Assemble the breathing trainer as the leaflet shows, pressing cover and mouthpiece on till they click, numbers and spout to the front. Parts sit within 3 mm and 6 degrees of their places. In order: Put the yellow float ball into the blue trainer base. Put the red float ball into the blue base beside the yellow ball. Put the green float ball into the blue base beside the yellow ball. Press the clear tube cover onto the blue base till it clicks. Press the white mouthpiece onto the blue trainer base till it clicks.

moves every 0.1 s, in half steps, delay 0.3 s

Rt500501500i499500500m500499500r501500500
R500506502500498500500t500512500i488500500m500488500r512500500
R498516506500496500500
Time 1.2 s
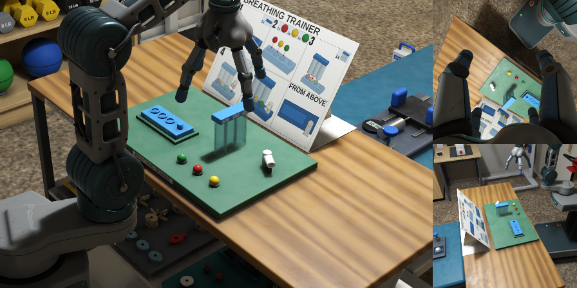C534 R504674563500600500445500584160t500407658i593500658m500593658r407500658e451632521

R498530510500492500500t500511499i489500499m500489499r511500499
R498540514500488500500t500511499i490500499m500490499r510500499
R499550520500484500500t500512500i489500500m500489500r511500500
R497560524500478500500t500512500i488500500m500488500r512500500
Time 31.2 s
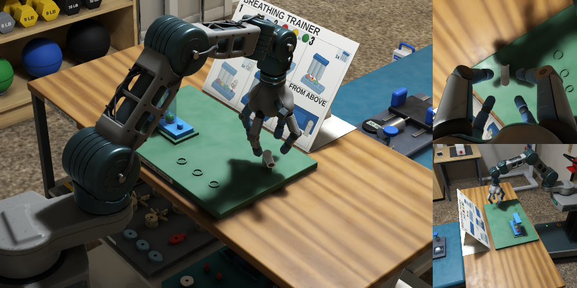C534 R533738607500600500417500556066t500457657i543500658m500542658r457500658e483652559

R500526498i496500499m500496499r504500499
R500512500t500508498i488500496m500488496r513500496
R500504500t500501500i498500500m500499500r501500500
Rt500499501m500502501r498500501
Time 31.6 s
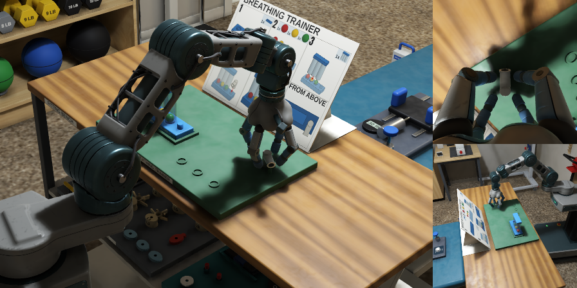C534 R533747607500600500417500555050t500466657i536500658m500535658r465500658e484655561

Rt500496501i504500502
Rt500505500i496500501m500496501r504500501
Rt500512500i489500500m500488500r511500500
Rt500512500i488500500m500488500r512500500
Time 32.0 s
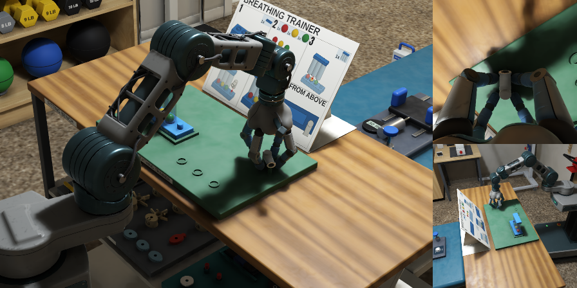C534 R533749607500600500417500556043t500468657i531500657m500531657r469500657e485656561

Rt500512500i488500500m500487500r512500500
Rt500503499i497500499m500496499r503500499
Rt500510495i485500493m500485493r515500493
Rt500518489i473500483m500473483r526500484
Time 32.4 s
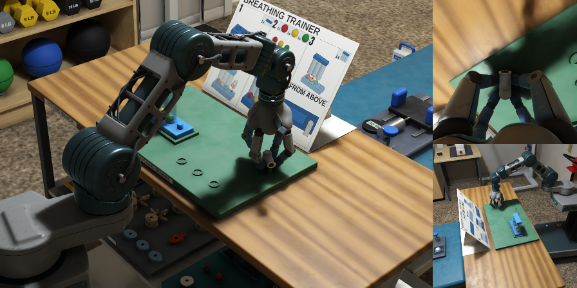C534 R533749607500600500417500556027t500477658i524500657m500524658r476500657e485656561

Rt500523486i466500477m500466476r533500477
R500496500i468500478m500467477r531500478
R500478500t500521488r531500479
R494458502500504500500i469500479m500468478
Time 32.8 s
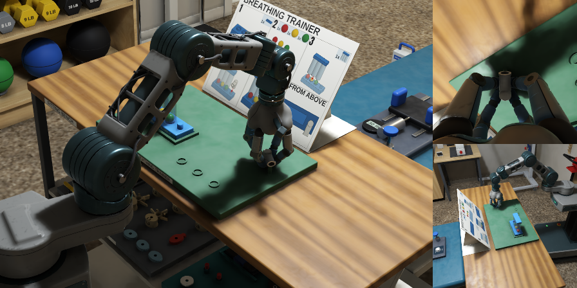C534 R533749607500600500417500556016t500483656i518500656m500518657r483500656e485656561

R470452513500520500500
R441458528500536502500
R417470542500556502500
R405482547500572500500
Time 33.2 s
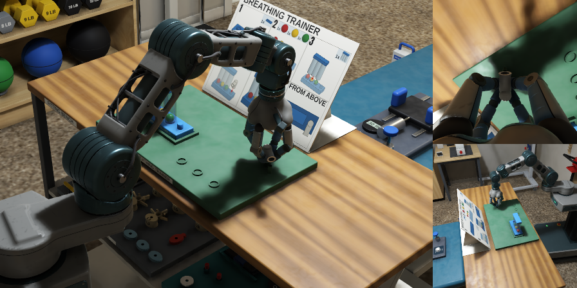C534 R533744607500600500418500557015t500483656i517500656m500517656r484500656e483654560

R401492549500578500500
R401496547500578502500
R403498547500572502500
R405498547498564502500
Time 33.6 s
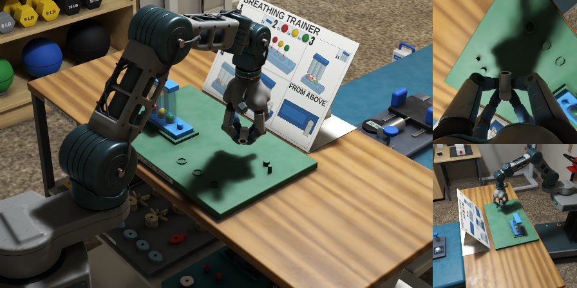C534 R517737615500600501446500584015t500483656i517500656m500517656r484500656e473647562

R413500542500544500500
R425500538500522500500
R443502536500508502500
R457506537
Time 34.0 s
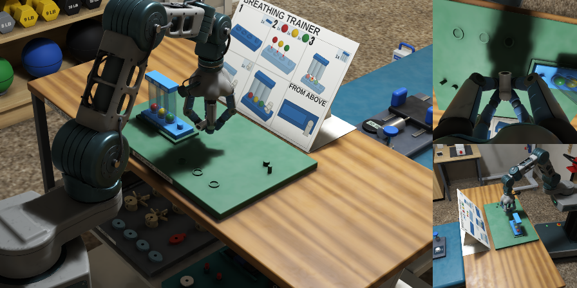C534 R495737625500600500496500600015t500483656i517500656m500517656r484500656e461644568

R471508533
R481506525
R490504512
hold
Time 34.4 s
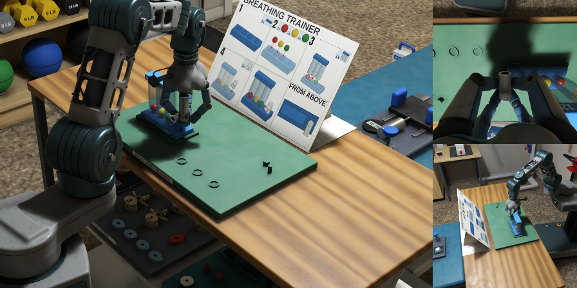C534 R482737633500600500507500600015t500483656i517500656m500517656r484500656e454644573

R500498498
hold
R500500500
R500504502502500500500
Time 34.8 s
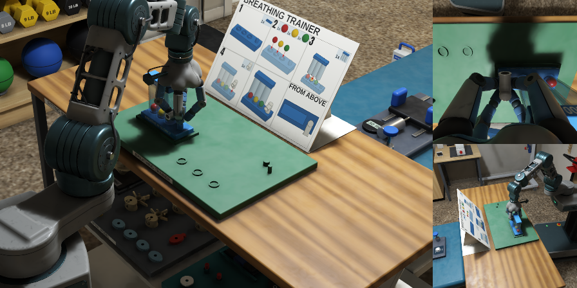C534 R479738637500600500507500600015t500483656i517500656m500517656r484500656e453645575

R500508504
R500510502502500500500
R498512502
R500512500
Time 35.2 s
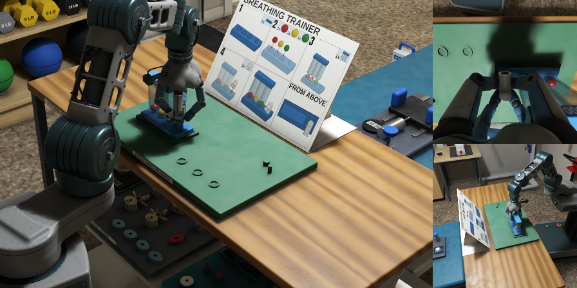C534 R479739637500600501507499600015t500483656i517500656m500517656r484500656e453645575

R500512500
R500514498
R500516498
R500518500
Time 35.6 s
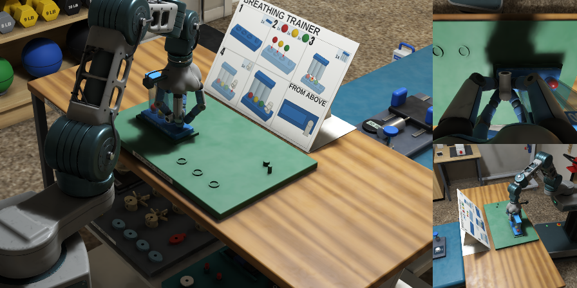C534 R479741637500600502507498600015t500483656i517500656m500517656r484500655e453646576

R500518500
R500522500
R500524500
hold
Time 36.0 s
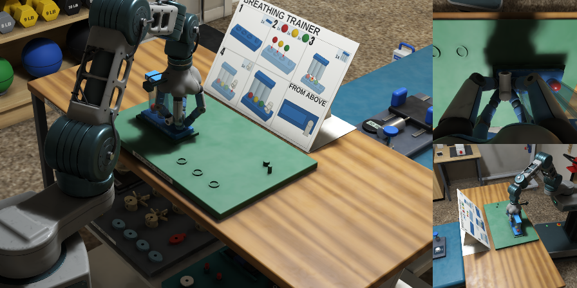C534 R479743637500600502507498600014t500484655i517500656m500517656r484500655e454646576

hold
R500512500
R500508500
R500504500
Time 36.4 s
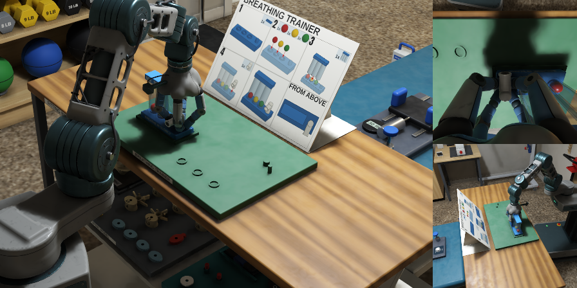C534 R479744637500600502507498600014t500484655i517500656m500517656r484500655e454647577

R500502500
hold
hold
hold
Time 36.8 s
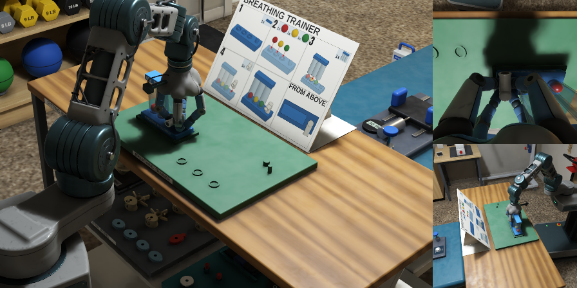C534 R479744637500600502507498600014t500483656i517500656m500517656r484500655e454647577

hold
Rt500515492i477500486m500476486r523500486
R500500500t500505498i493500497m500493497r507500497
Rt500499500i501500500m500501500r499500500
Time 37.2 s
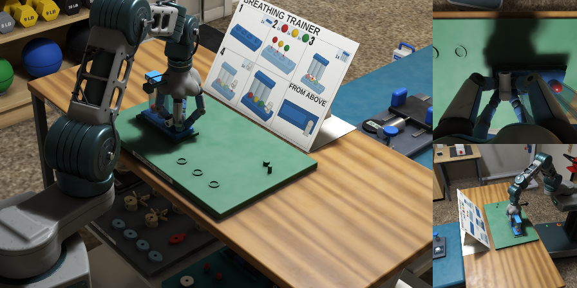C534 R479744637500600502507498600014t500483656i517500656m500517656r484500655e454647577

Rt500497500i503500500m500503500r497500500
Rt500495500i505500500m500506500r495500500
R500498500t500480500i520500500m500520500r480500500
R500480498t500474501i525500501m500525501r474500501
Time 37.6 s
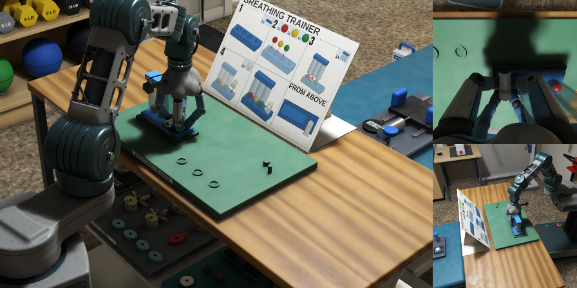C534 R479744637500600502507498600017t500482656i519500656m500518657r482500656e454647577

R502458498t500481501i519500501m500519501r480500501
R508438492
R517424481
R531416467
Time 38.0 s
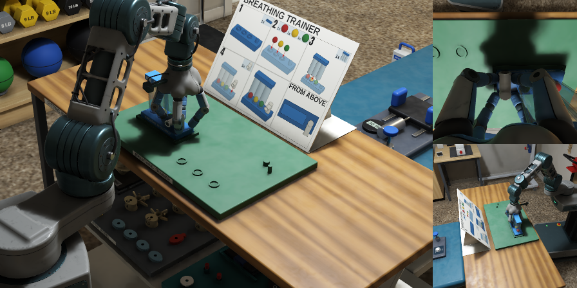C534 R479742637500600501507499600051t500464657i535500657m500534657r466500657e454646576

R539416455i501500500
R541426455
R537440459
R529458469
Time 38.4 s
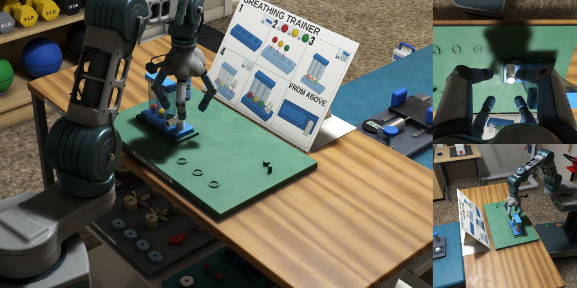C534 R483727633500600502507498600069t500456657i544500657m500544658r456500657e453642569

R519472479
R510486490
hold
hold
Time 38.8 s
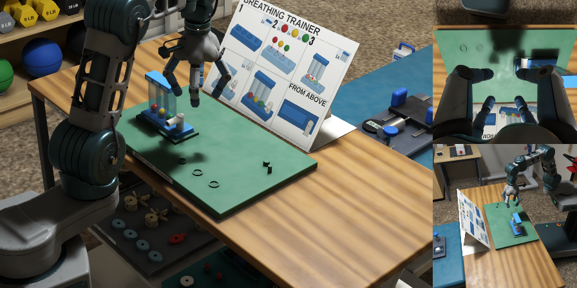C534 R491713624500600502507498600069t500456657i544500657m500544658r456500657e455639561

R500500500
hold
hold
hold
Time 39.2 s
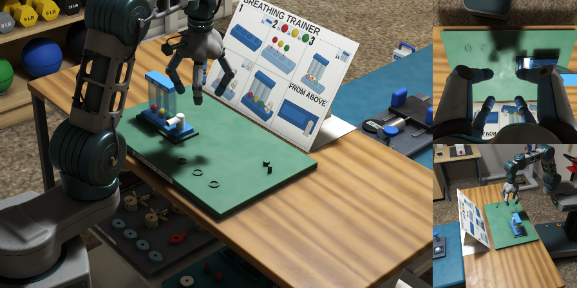C534 R492711623500600502507498600069t500456657i544500657m500544658r456500657e455639560

hold
hold
hold
hold
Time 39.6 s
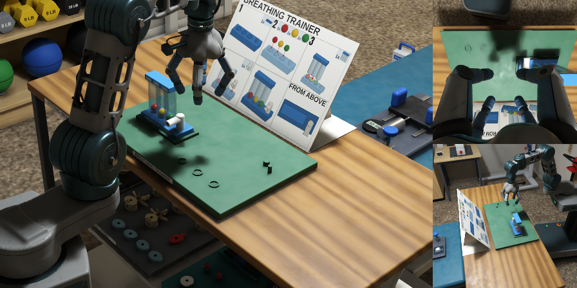C534 R492711623500600502507498600069t500456657i544500657m500544658r456500657e455639560

hold
hold
hold
hold
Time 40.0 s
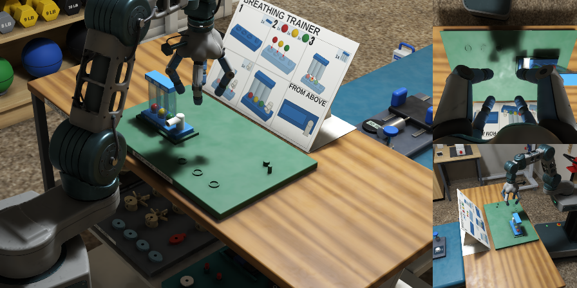C534 R492711623500600502507498600069t500456657i544500657m500544658r456500657e455639560

done
